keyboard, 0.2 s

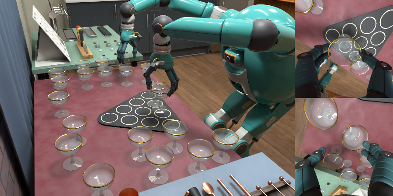R -94 433 1195, 0 100 -2, -54 -2 -84, 92, tips 0 -55 145, 12 54 147, -12 54 147. L 55 419 817, 1 100 0, -88 0 48, 72, tips 0 47 145, 12 -41 147, -12 -42 147. Base. Camera 1290, 1 49 87, 100 -1 0

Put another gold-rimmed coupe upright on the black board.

R> a19 f3 w37 e1 L> a34 f5 w27 e3 x15
